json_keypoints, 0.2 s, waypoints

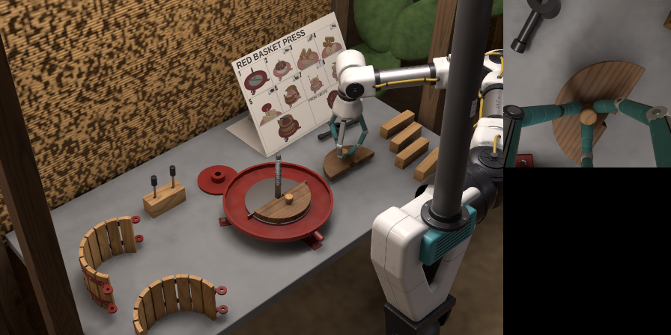R 553 -323 49, 0 0 -100, -100 1 0, 17, tips 0 -14 198, 13 8 198, -13 7 198. Base. Camera -540 884 1422, 59 -47 -66, -63 -78 -1
{"arm": {"points": [552.9, -322.6, 169.2, 570.9, -323.2, 49.2, 534.3, -322.7, 49.2], "thumb": [0.0, -13.7, 198.2], "index": [13.3, 7.7, 198.5], "middle": [-13.1, 7.5, 198.5]}, "base": [0.0, 0.0, 0.000]}

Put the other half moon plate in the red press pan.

{"arm": {"points": [560.2, -306.4, 217.7, 570.8, -307.0, 97.7, 549.2, -306.7, 97.7], "thumb": [0.0, -3.0, 194.4], "index": [-1.3, -0.5, 192.3], "middle": [1.5, -0.7, 192.2]}, "base": [0.1, -0.1, 0.000]}
